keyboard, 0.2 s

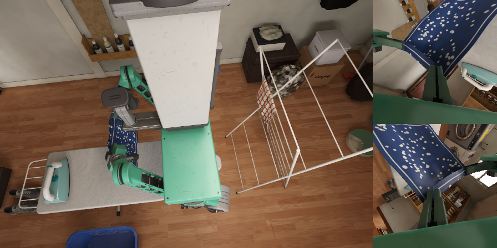R -412 896 482, -38 54 -75, 53 -54 -66, 2. L -399 896 332, -52 54 66, -39 54 -75, 2. Base. Camera 2108, -4 89 44, 100 4 0

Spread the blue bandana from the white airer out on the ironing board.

R> a39 r1 s28 l1 x1 L> a38 r2 s27 l1 x1
